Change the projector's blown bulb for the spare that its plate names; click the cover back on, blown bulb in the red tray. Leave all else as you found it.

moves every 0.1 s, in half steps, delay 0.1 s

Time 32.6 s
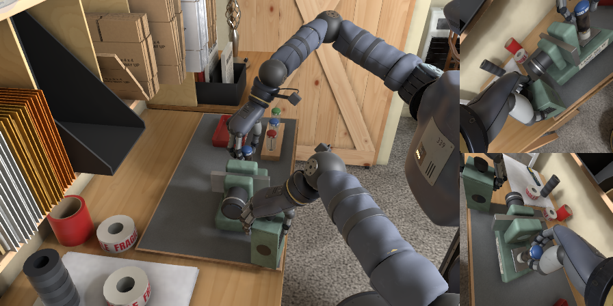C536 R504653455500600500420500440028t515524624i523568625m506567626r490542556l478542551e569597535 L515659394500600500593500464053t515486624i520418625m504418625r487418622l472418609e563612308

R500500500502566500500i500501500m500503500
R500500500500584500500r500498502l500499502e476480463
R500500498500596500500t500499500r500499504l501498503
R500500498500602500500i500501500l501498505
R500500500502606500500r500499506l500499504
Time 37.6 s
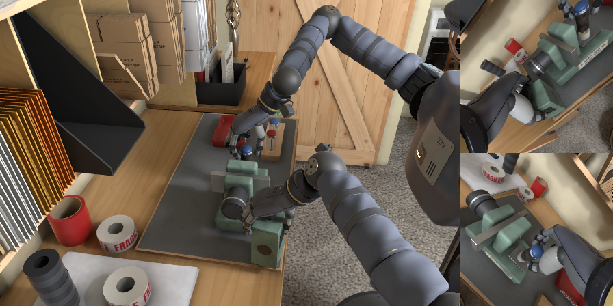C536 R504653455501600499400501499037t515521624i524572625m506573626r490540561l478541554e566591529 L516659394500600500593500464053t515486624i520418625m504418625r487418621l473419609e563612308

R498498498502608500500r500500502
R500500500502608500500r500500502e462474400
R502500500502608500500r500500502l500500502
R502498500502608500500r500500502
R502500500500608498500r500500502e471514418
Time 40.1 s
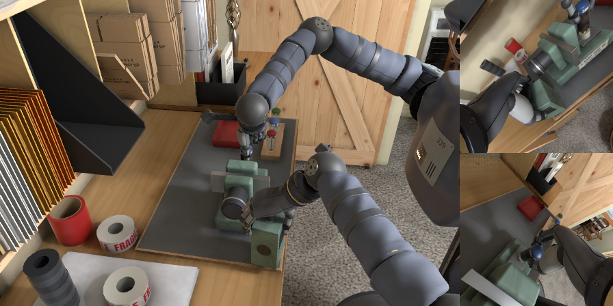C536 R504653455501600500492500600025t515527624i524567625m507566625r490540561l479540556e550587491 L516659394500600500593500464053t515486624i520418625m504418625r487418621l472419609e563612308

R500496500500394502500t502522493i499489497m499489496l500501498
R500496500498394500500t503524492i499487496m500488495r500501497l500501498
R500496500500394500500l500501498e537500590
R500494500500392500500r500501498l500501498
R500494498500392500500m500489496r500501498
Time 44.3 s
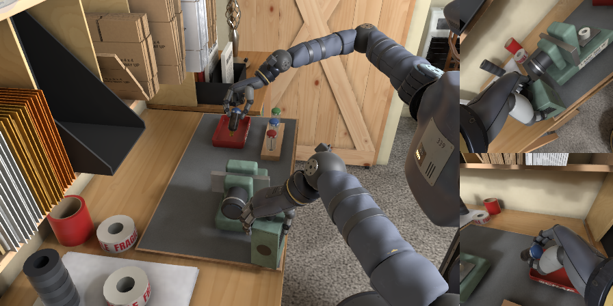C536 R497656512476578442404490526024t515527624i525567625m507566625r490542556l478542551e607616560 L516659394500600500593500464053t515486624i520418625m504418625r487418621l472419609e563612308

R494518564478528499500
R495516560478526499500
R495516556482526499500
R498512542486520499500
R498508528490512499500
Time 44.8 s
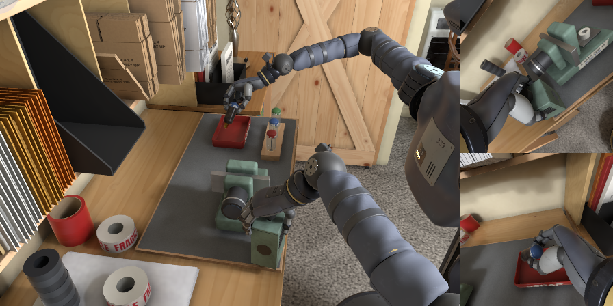C536 R495660528461567436414498551024t515527624i525567625m507566625r490542556l478542551e613619561 L516659394500600500593500464053t515486624i520418625m504418625r487418621l472419609e563612308

R499502514494506500500
hold
hold
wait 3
R498498498
hold
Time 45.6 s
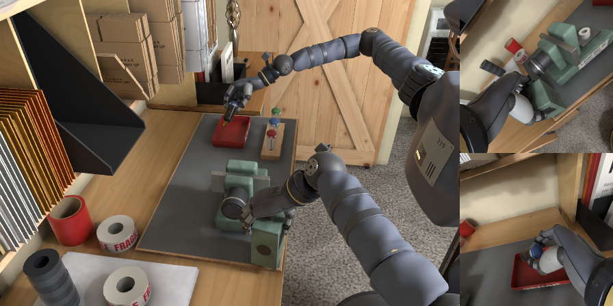C536 R494661531459564435416500554024t515527624i525567625m507566625r490542556l478542551e614620561 L516659394500600500593500464053t515486624i520418625m504418625r487418621l472419609e563612308

hold
hold
R502516500
R502532500
R502546500
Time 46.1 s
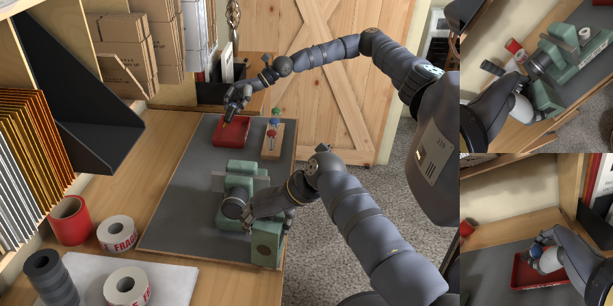C536 R494663530459564436416500554024t515527624i525567625m507566625r490542556l478542551e613620561 L516659394500600500593500464053t515486624i520418625m504418625r487418621l472419609e563612308

R500552500
R502546502
R506532504
R506526506
R506522508
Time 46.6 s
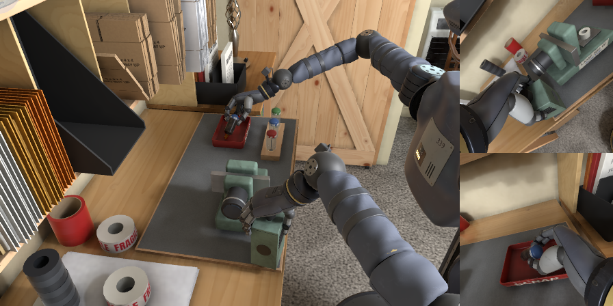C536 R495675531459564435416500554024t515527624i525567625m507566625r490542556l478542551e611621561 L515659394500600500593500464053t515486624i520418625m504418625r487418621l472419609e563612308

R504514504
Rt503524492i497487496r499501500
hold
hold
R500502500t501512497i499493499m500494498
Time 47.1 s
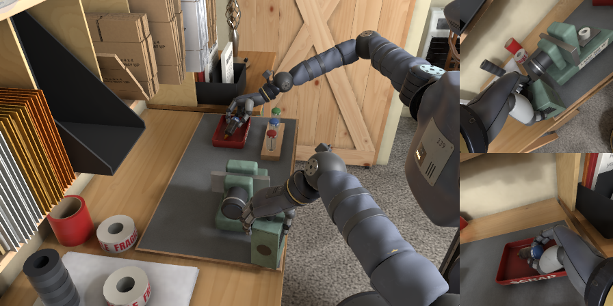C536 R495677532458564435416500554024t516527624i524567625m507566626r490543556l478542551e611622561 L516659394500600500593500464053t515486624i520418625m504418625r487418621l472419609e563612308

Rt499500500i501500500m501500500r501500500
R500502500t499499500i501501500m500502500
Rt500498500i500503500m500503500
Rt500497500i500504500m499504500
R500498500t500492500i499508500m500508500r499499502l500499502
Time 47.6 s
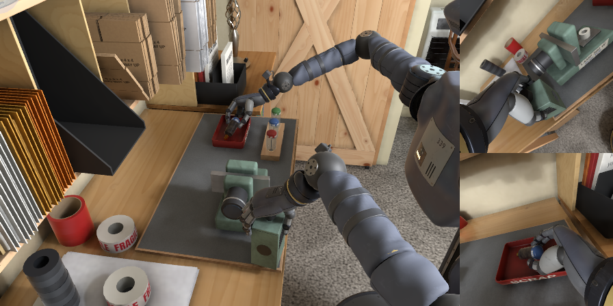C536 R495677532459564436416500554029t516525624i525569625m507569626r491543556l478542551e611622561 L516659394500600500593500464053t515486624i520418625m504418625r487418621l472419609e563612308

R502484502m500507499l501497504
R504464504500500500500i499504500r500498506l500498507
R512442501506500496500r500499504l500499503
R520426495512500493500l500500502
R529422488521500487500r500500502l501500502
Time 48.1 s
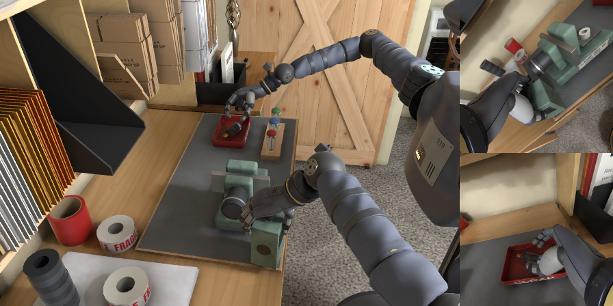C536 R497668532460567438416500554044t515517624i524576625m507576625r490541562l478539557e614621562 L515659394500600500593500464053t515486624i520418625m504418625r487418621l472419609e563612308

R533430480527498484500
R535444476531494484500r500500502
R535460476531488486500r500500502l500500501
R535478476529482490500r500500502l500500501
R536492474527476492500r500500502
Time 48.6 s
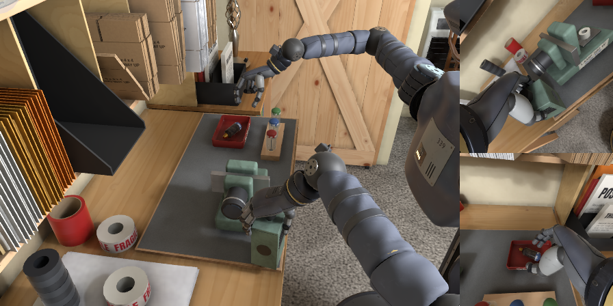C536 R507653527473586457413498549044t516517624i524576625m507576625r490540564l479539559e618619562 L515659394500600500593500464053t515486624i520418625m504418625r487418621l472419609e563612308

R534498474525476491500
R534500474525476491500
R534502474525474491500
R534502474525474491500
R534502474524476493500
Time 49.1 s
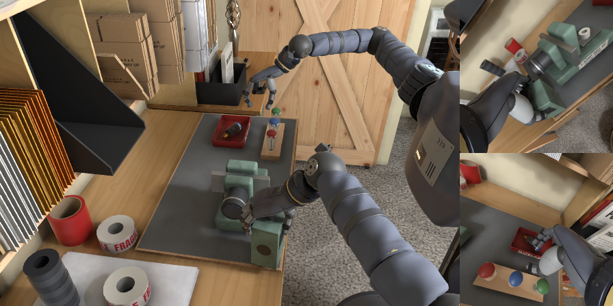C536 R517653521489596475404496526044t516517624i524576625m507576625r490540566l479539560e619619562 L516659394500600500593500464053t515486624i520418625m504418625r487418621l472419609e563612308

R534502474524476493500
R533502476523476491500
R533502476523478491500
R527502482518482495500
R517500487512488497500e498492498 Lr501508499l501504501
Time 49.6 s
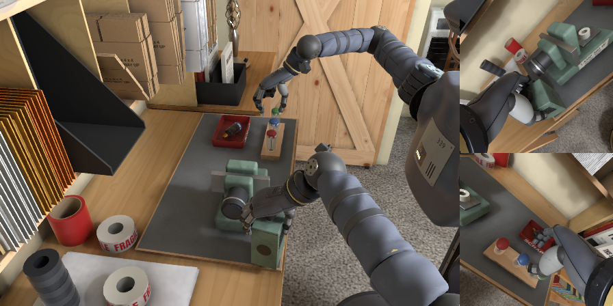C536 R527654515499600496400499504044t516517624i524576625m507576625r490540566l479539560e618618562 L516659394500600500593500464053t515486624i520418625m504418625r487418621l472419609e563612308

R508500494506494498500e498492498
R502500498e498494498
Ll502502500
hold
R502502500t500501500
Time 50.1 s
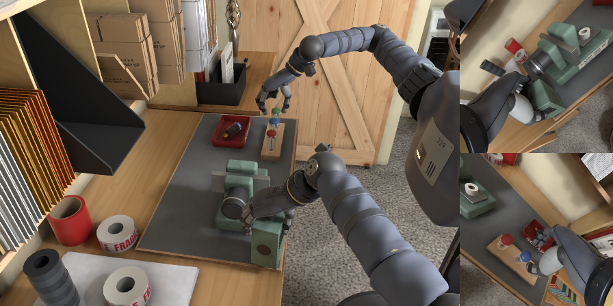C536 R528654514500600500400500500044t516517624i524576625m507576625r490540566l479539560e617617562 L516659394500600500593500464053t515486624i520418625m504418625r487418621l472419610e563612308

R502514500t500506500i500497500m499498500r500500499l500500499
R500530500t500501500i500499500m499500500r500499500l501500500
R500544500m500499500l501500500
R500550500r500500501l500500501
R502544500
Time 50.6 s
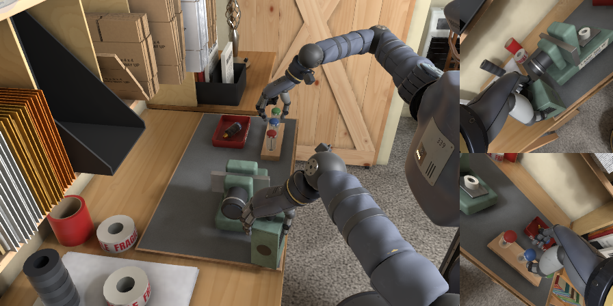C536 R528662514500600500400500500041t515519624i524575625m506575625r490540566l479539559e618618562 L516659394500600500593500464053t515486624i520418625m504418625r487418621l472419610e563612308

R502534500
R500518500
R500506500
hold
Rt500504500i500496500m500496500
Rt500505500i500495500
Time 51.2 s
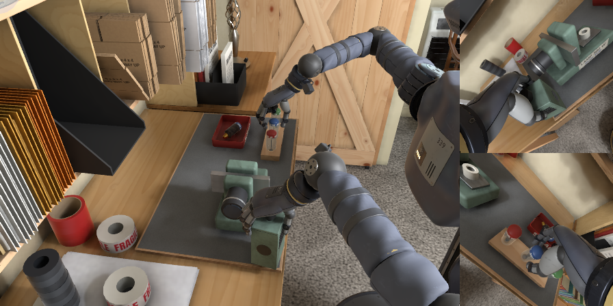C536 R528668514500600500400500500042t515518624i524575625m507575625r490540566l479539560e618619562 L516659394500600500593500464053t515486624i520418625m504418625r487418621l472419610e563612308

Ri500495500m500495500
Rt500505500i500495500m500495500
Rt500504500i500495500
Rt500504500i500495500m500495500
Rt499500500i500497500m500495500
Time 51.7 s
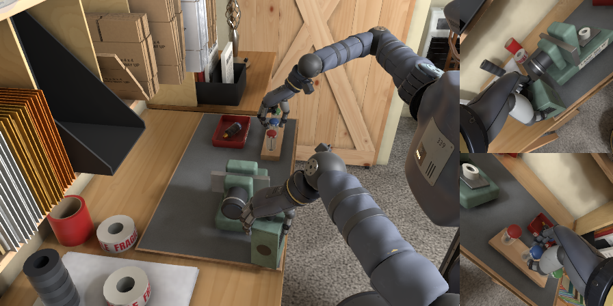C536 R528668514500600500400500500029t516524625i524568625m507568625r490540566l479539560e618619562 L516659394500600500593500464053t515486624i520418625m504418625r487418621l472419610e563612308

Rt500501500i500499500m499500500
Rt500511498i499496499m500497499r500500499l500500499
Rt502521494i499492497m500494497r500500497l501500497
Rt502526491i498488496m500489495
Rt502524492r500500497
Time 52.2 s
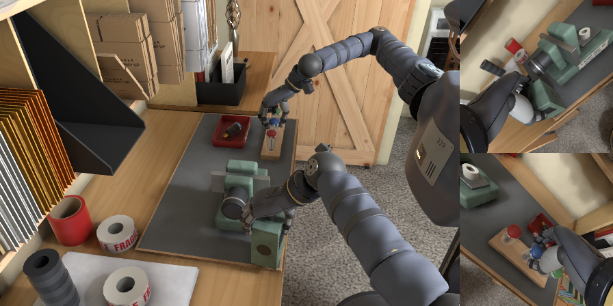C536 R528668514500600500400500500025t515526624i524566626m506567625r490540565l479539559e618619562 L516659394500600500593500464053t515486624i520418625m504418625r487418621l472419610e563612308

Ri498486496m499488495r500500497l501500497
Rm499488496
Rr500500497
R500496500r500500497l500500498
R500482500
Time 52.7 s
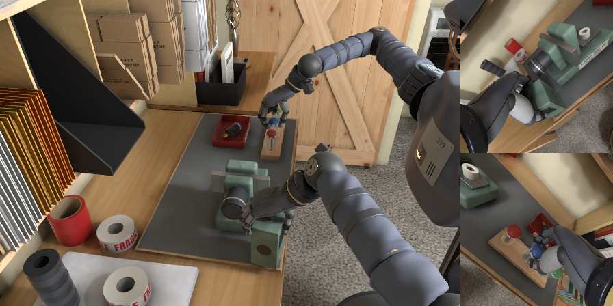C536 R528668514500600500400500500024t515527624i524566625m506566625r491540561l480539555e618619562 L516659394500600500593500464053t515486624i520418625m504418625r487418621l472419610e563612308

R500466498r500501497l500500498
R500448498
R502432500
R500414500r499501499l500501499
R498404494500498498500
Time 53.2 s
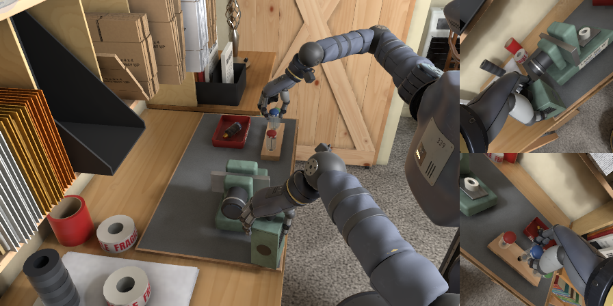C536 R528657514500600500400500500024t515527624i524566625m506566625r491541557l479539553e618618562 L515659394500600500593500464053t515486624i520418625m504418625r487418621l472419610e563612308

R488416467500490498500
R477438441500480500500r500501499l500501499e447452485
R467466420500474500500
R463490408500470500500
R462502404500468500500
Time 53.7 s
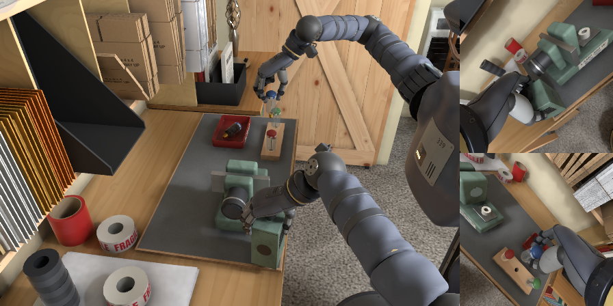C536 R523638502500600500401500487024t515527624i524566625m506566625r490542556l478541551e606607559 L516659394500600500593500464053t515486624i520418625m504418625r487418621l472419610e563612308

R462502404500468502500
R464502404500468502500
R464502404498468500500e428474456
R464502404498470500500e429476450
R463502406500470502500e431482446
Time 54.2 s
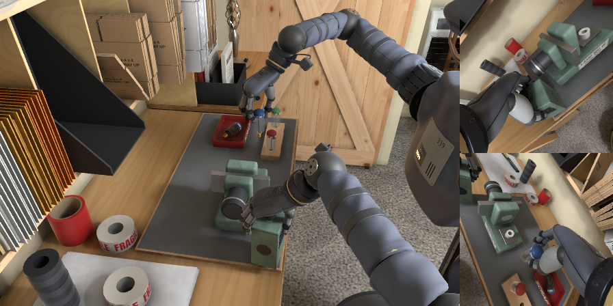C536 R513638475501600500410501457024t515527624i524566625m506566625r490542556l478541551e585599548 L516659394500600500593500464053t515486624i520418625m504418625r487418621l472419610e563612308

R467508416500472502500
R474518432498476500500
R484528461498486500500
R495532486
R500520498
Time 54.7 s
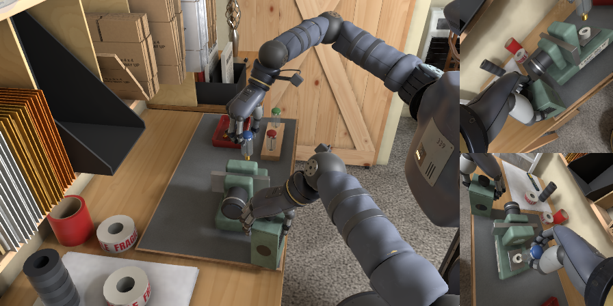C536 R504642455501600500422501437024t515527624i524566625m506566625r490542556l478541551e569598536 L515659394500600500593500464053t515486624i520418625m504418625r487418621l472419610e563612308

R502506500500500502500
R502500500
hold
R500500500
R500512502
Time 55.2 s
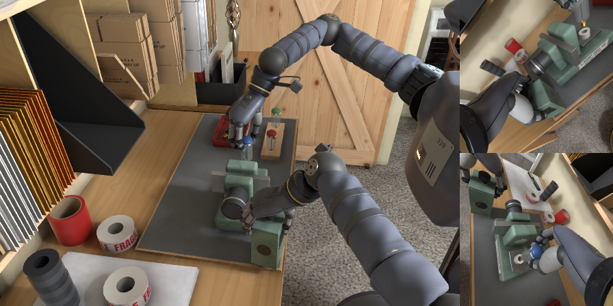C536 R504645454500600500422500437024t515527624i524566625m506566625r490542556l478541551e569599536 L516659394500600500593500464053t515486624i520418625m504418625r487418621l472419610e563612308

R498522502
R498524502
R500524500
R502522500
R504520500
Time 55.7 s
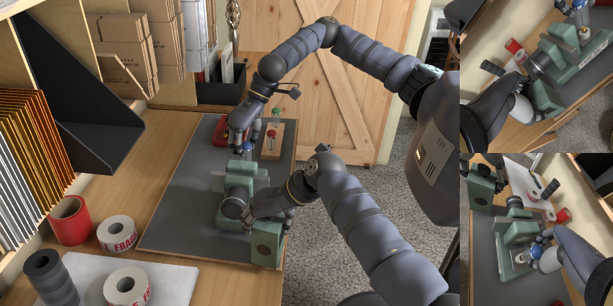C536 R504650455500600500422500437024t515527624i524566625m506566625r490542556l478541551e568601536 L515659394500600500593500464053t515486624i520418625m504418625r487418621l472419610e563612308

hold
hold
hold
R502504500500530500500
R502504500500564498500
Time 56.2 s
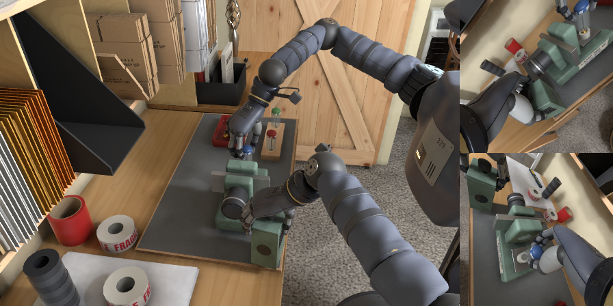C536 R504653455500600500422500437024t515527624i524565625m506566625r490542556l478541551e568602537 L516659394500600500593500464053t515486624i520418625m504418625r487418621l472419610e563612308

R502504500500584498500e478482469
R502504498500598500500
R502504500500606500500t504524492m500488495r500501499l500501500
R502504500502608498500
R502504498502608498500e455466405
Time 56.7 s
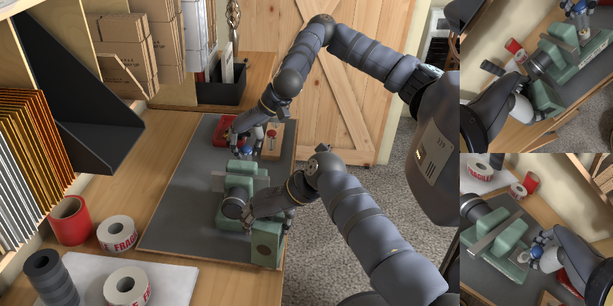C536 R504653455500600499401500512024t515527624i524565625m506566625r490542556l478541551e562596526 L516659394500600500593500464053t515486624i520418625m504418625r487418621l472419610e563612308

R502502498502608500500
R502504498502608498500e466480402
R504504498500608498500e480462395
R504502498502610500500e488468401
R502502498502608500500
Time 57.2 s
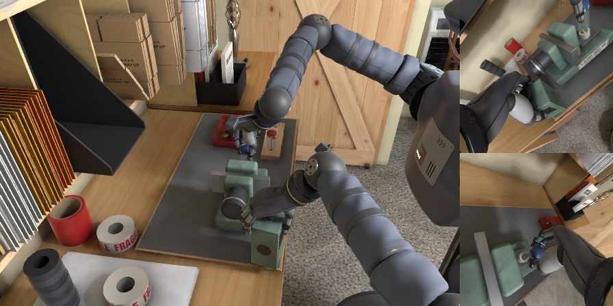C536 R504653455500600499459501591024t516527624i524565625m506566625r490543556l478542551e552588501 L515659394500600500593500464053t515486624i520418625m504418625r487418621l472419610e563612308

R502502498500594498500e483520445
R502502500498578498500t501519495i498489497m500491497
R502502498500544500500t500507498i499496499m500496499
R502502498500512500500t500499500i500501500m500501500
R504502498500498500500t500498500i500502500m500502500
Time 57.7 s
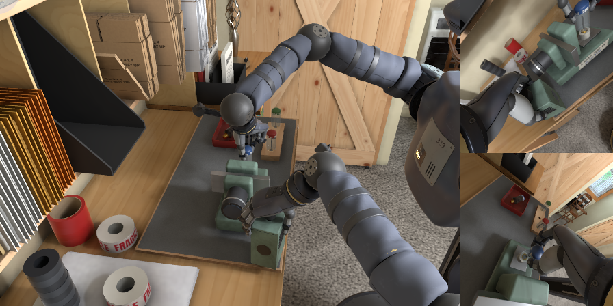C536 R504653455500600500533500594024t516526624i524566625m506566625r490543556l478542551e549590487 L515659394500600500593500464053t515486624i520418625m504418625r487418621l472419610e563612308

R502502498500490500500t500497500i500503500m500503500
R500502498500470500500t500497500i500504500m500504500
R500500500500446500500t500497500i500505500m500504500r500499502l500500502
R502498502500420500500t499498500i499503500m500503500r500498506l501498505
R502498502500402500500r500499504l500498503
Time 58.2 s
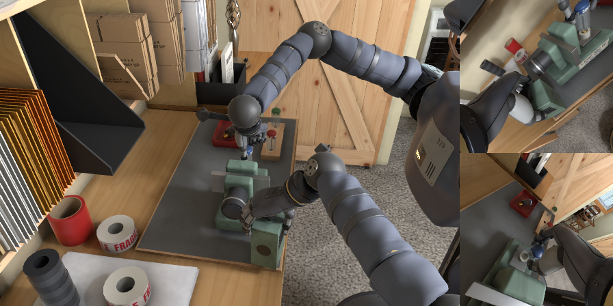C536 R504654454500600500511500599033t516522624i524571625m506571625r490543556l478542551e550589490 L515659394500600500593500464053t515486624i520418625m504418625r487418621l472419610e563612308

R502498500500396500500r500499507l501498505
R502498500498394500500l500500503e532482576
R500498500498394500500r500499505
R502500500500394500500l500500502
R502500502500394500500
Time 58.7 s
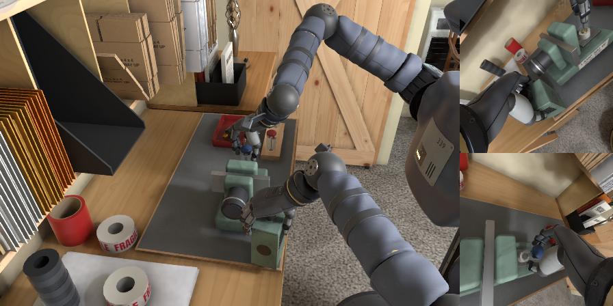C536 R504653454500600500423500564036t515521624i523573625m506572625r490541565l478540558e558584509 L516659394500600500593500464053t515486624i520418625m504418625r487418621l472419610e563612308

R500500502500394500500
R500500502500400500500e538532576
R500500502498408500500l501499501
R500500500498416500500
R498500500498426500500
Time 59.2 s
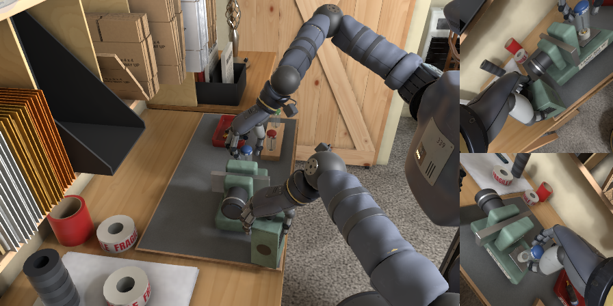C536 R505653455500600501404500471036t515521624i523573625m506572625r490540566l478539559e568592531 L516659394500600500593500464053t515486624i520418625m504418625r487418621l472419610e563612308

R498502502500448500500
R498500502500478500500
hold
hold
Rt500505500i500495500m500496500
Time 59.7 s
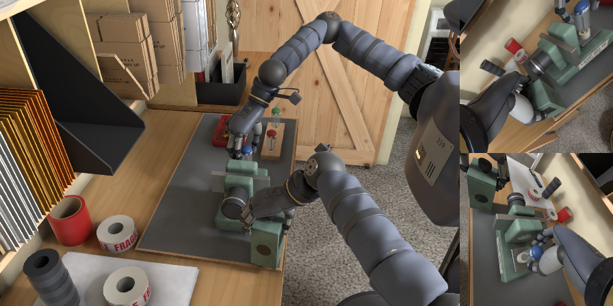C536 R504653455499600500422500437036t515521624i523573625m506572625r490540566l479539560e569597536 L515659394500600500593500464053t515486624i520418625m504418625r487418621l472419610e563612308

hold
Ri500495500m500496500
Rt500499500i500495500m500496500
Ri500495500m500496500
Rt499500500i500499500m500501500
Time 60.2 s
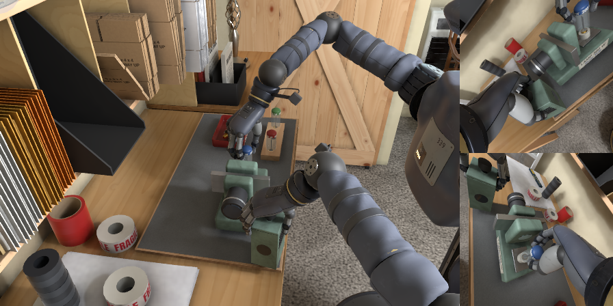C536 R504653455500600500422500437028t515524624i523567626m506568625r490540566l479539560e569597536 L516659394500600500593500464053t515486624i520418625m504418625r487418621l472419610e563612308

Rt501510498i500496498m500497498r500500499l500501499
Rt501519495i499492497m500493497r500500497l500500498
Rt502522494i499490497m500491497l501500497
Rt501516496i499492498m500493498r500500497l501500497
R500500500500516500500i499491498r500500497
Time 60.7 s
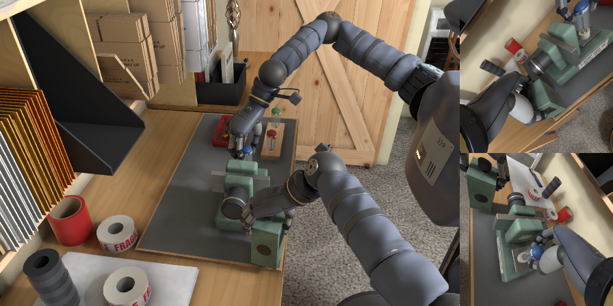C536 R504653455500600500422500437024t515527624i524565625m506567625r490540563l479539557e569597536 L516659394500600500593500464053t515486624i520418625m504418625r487418621l472419610e563612308

R500500500500544500500m500493498l500500497e499470484
R502500500500570498500i498492498r500500497e488474473
R502500500500588498500
R500502500500598500500t502517495i498490497m499491497r500500497l500501498
R502500500502604500500t503520494i498489496m499489496
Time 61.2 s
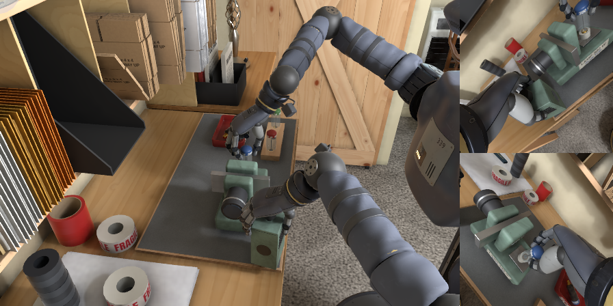C536 R504653454501600499400501490024t514527624i524565625m507567625r491540559l479539554e567592530 L515659394500600500593500464053t515486624i520418625m504418625r487418621l472419610e563612308

R502500500502608500500t503522493i498488496r499501498l500501498
R502500500500608500500
R502500500500608500500m500489496l500501499e466482404
R502500500500608498500r500501499
R504500500500608498500
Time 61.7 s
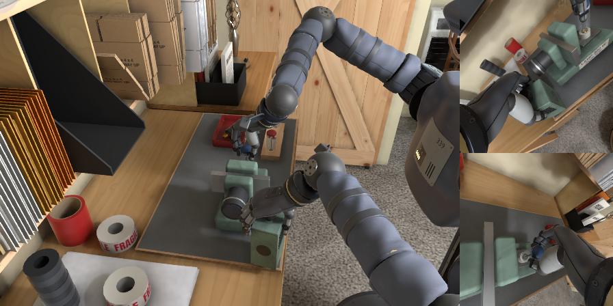C536 R504653455500600500440500580024t515527624i524565625m506567625r490541557l479541552e556585507 L515659394500600500593500464053t515486624i520418625m504418625r487418621l472419610e563612308

R504500500500606500500
R504500500500600500500r500502499l500501499e480518439
R504500500500588500500
R504498498500566500500
R504498498500532498500
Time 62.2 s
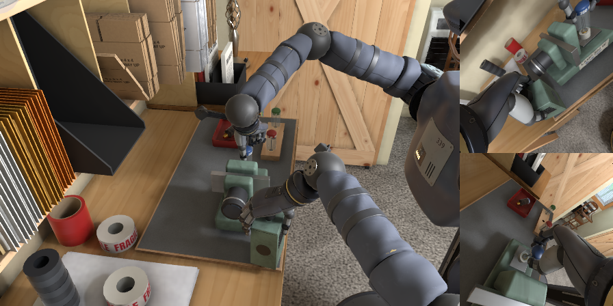C536 R504653455500600500528500596024t516527624i524565625m506567625r490543556l478542551e549590489 L515659394500600500593500464053t515486624i520418625m504418625r487418621l472419610e563612308

hold
hold
R504498498498496502500t501519495i498490497m499491497
R504498498498492502500t500508498i499496499m500496499e504490502
R504498498500490500500t500499500i500501500m500501500
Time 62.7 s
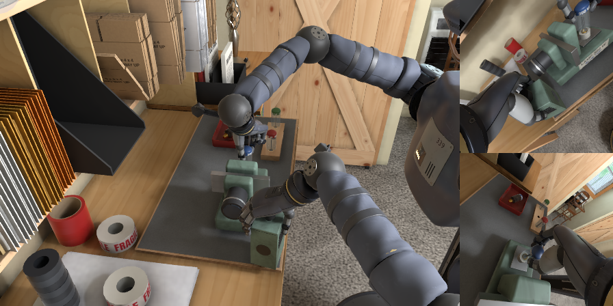C536 R504653455500600500535500594024t517527624i524566625m506566625r490543556l478542551e548591487 L515659394500600500593500464053t515486624i520418625m504418625r487418621l472419610e563612308

R504498498500488500500t500498500i500502500m500502500
R502500498498466500500t499497500i500503500m500503500
R502500500498440500500t499497500i500503500m500504500
R502498502500418500500
R500498502500400500500m500501500
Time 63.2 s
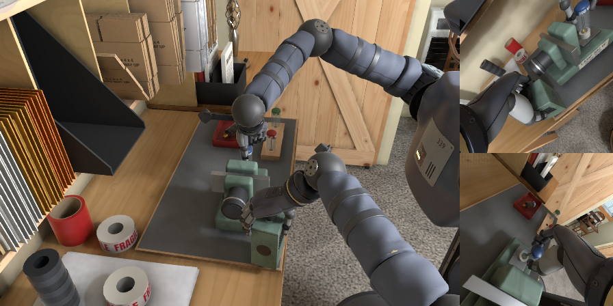C536 R504653454500600500501500600032t517523624i524570625m506571625r490543556l478542551e550588490 L516659394500600500593500464053t515486624i520418625m504418625r487418621l472419610e563612308

R500500500498394500500t499499500i500501500r500499502l500499501e528474570
R500500500498394500500i500501500m500501500r500497503l501497503
R502500502500394502500t499499500i500501500m500501500r500498506l500499504
R502500502500394502500r500499504l500499503
R500498500500394500500r500500503l500499506
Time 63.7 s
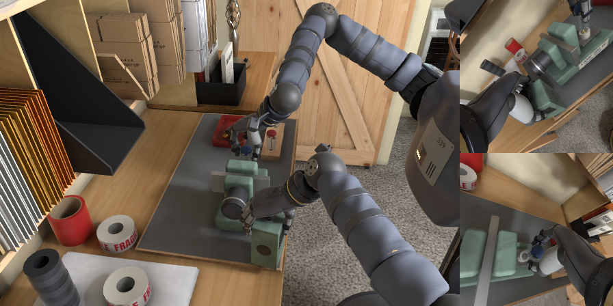C536 R504653455500600500416500553035t516522624i524572625m506572625r490540560l478540554e558584510 L516659394500600500593500464053t515486624i520418625m504418625r487418621l472419610e563612308

R500498500500394500500r500501504e541528587
R500500500498400500500
R500500502498408500500r500500502
R500500502498418500500r500500502
R498500502498428500500r500499501
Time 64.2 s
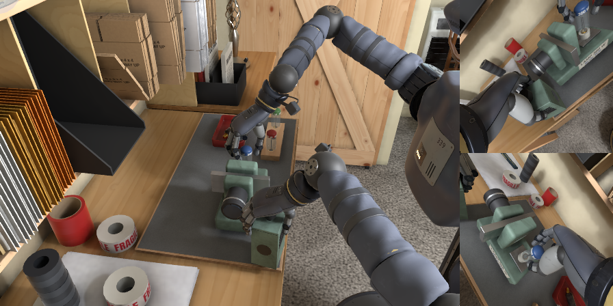C536 R505653455500600501407500462035t516521624i524572625m506572625r490541565l478539559e568592531 L516659394500600500593500464053t515486624i520418625m504418625r487418621l472419610e563612308

R498500500500450500500r500499501
R498500500500480500500
hold
R502500500i500499500
Rt499505500i500495500m500495500
